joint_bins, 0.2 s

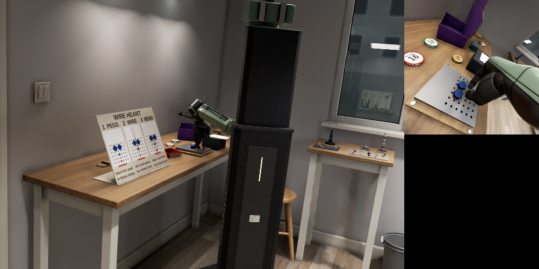R joints -51 -6 113 -40 -96 75, 426 213 63, 9 2 -100, 85 -53 7, 0, tips 20 43 148, 21 70 150, 8 52 90, -13 49 80. Torso joints 764. Base. Camera -1837 470 581, 97 -12 -20, -10 -99 9

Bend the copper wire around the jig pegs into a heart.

128 128 127 128 128 129 0 128 128 128 128 128 128 128 128 128 128 128 128 128 128 128 128
